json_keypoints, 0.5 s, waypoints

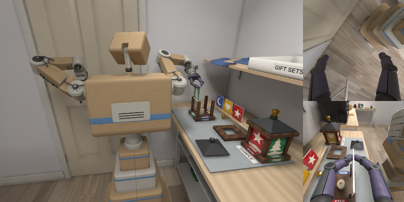R 148 -465 253, -91 4 -41, 4 100 1, 0, tips 0 -8 145, 0 6 146. L 274 331 128, -1 0 -100, -72 -70 1, 126, tips 0 75 146, 0 -74 147. Base. Camera -814 -12 543, 93 -12 -36, -13 -99 -1
{"right": {"points": [257.3, -470.0, 302.6, 147.8, -475.5, 252.8, 148.5, -455.5, 253.0], "thumb": [0.0, -7.7, 145.5], "index": [0.0, 5.8, 146.3]}, "left": {"points": [274.4, 331.9, 248.2, 221.1, 280.7, 128.7, 326.1, 382.2, 127.7], "thumb": [0.0, 74.5, 146.0], "index": [0.0, -74.0, 146.6]}, "base": [0.0, 0.0, 0.000]}

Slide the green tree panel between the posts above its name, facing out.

{"right": {"points": [257.2, -469.1, 252.1, 147.7, -474.6, 202.3, 148.4, -454.6, 202.5], "thumb": [0.0, 8.0, 137.8], "index": [0.0, -16.4, 133.0]}, "left": {"points": [274.6, 331.8, 248.1, 221.2, 280.7, 128.6, 326.2, 382.3, 127.6]}, "base": [0.2, 0.0, 0.000]}
